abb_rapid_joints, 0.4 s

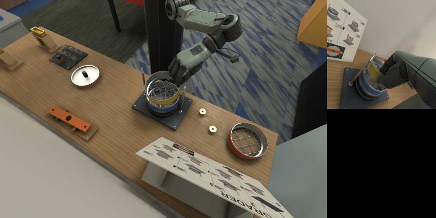R joints -17 -2 111 -59 -105 76, 476 -82 159, 5 -33 -94, 19 -92 34, 0, tips 20 48 148, 26 67 150, 5 62 150, -16 69 145. Torso joints 756. Base. Camera 868 -249 656, -48 12 -87, 23 97 0
MoveAbsJ [-17.0,-2.3,110.7,-59.3,-105.1,76.4], vmax, fine, tool0;
g_MoveTo 0.0;
Set_thumb [19.7,48.3,148.4];
Set_index [26.3,66.8,149.9];
Set_middle [5.3,62.3,150.2];
Set_ring [-15.8,69.4,144.9];
Set_torso [756.3];
Set_base [0.0,0.0,0.0];

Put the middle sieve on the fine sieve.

MoveAbsJ [-17.3,-2.3,108.3,-59.8,-104.0,78.4], vmax, fine, tool0;
Set_thumb [20.0,65.3,142.4];
Set_index [26.2,53.4,144.8];
Set_middle [5.7,57.3,147.8];
Set_ring [-15.7,67.5,144.0];
